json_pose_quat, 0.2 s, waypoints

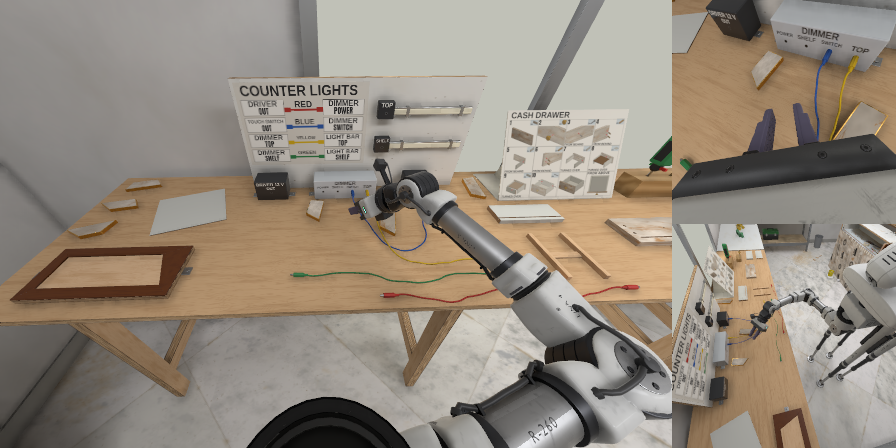R 799 -106 91, 62 43 -66, 57 -82 0, 26. Base. Head -4 41. Camera 254 -6 509, 75 -5 -66, -7 -100 0
{"arm": {"position": [0.799, -0.106, 0.091], "rotation": [0.121, -0.869, -0.272, -0.395], "gripper": 0.026}, "base": [0.000, 0.000, 0.000], "head": [-0.070, 0.715]}

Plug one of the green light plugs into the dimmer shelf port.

{"arm": {"position": [0.766, -0.084, 0.096], "rotation": [0.157, -0.844, -0.346, -0.379]}}
